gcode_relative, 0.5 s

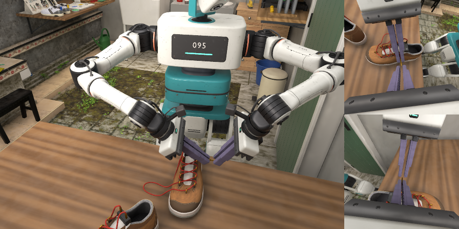R 468 51 114, -18 70 -69, 97 1 -24, 4. L 469 95 120, -21 -43 -88, -97 -1 23, 9. Base. Camera 1118 31 695, -83 -11 -54, -14 99 1

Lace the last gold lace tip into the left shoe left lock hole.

T1 G91 G1 X-6.4 Y-9.9 Z71.7 A0.0 B0.0 C0.0 S0.5
T2 G91 G1 X17.3 Y80.4 Z27.3 A8.0 B-6.0 C-1.4 S24.5
